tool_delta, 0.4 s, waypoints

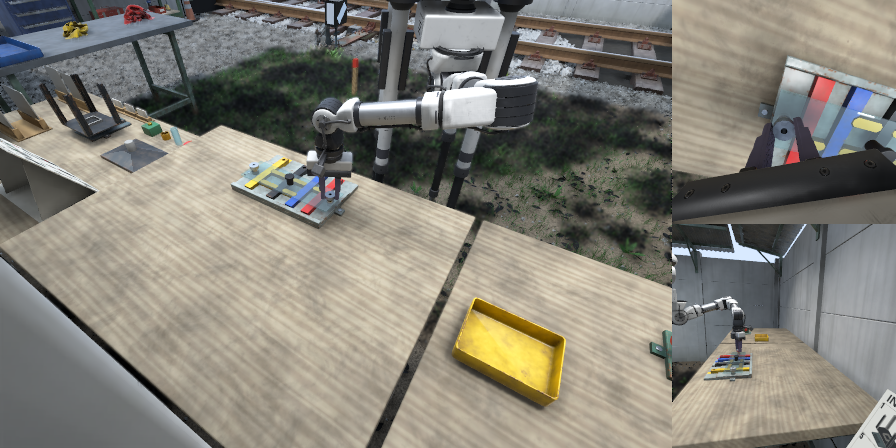R -16 560 695, 0 100 0, -100 0 6, 27. Base. Camera 615, 0 70 72, 100 0 0

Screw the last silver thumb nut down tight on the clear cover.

R500500501500500588473 B500500500
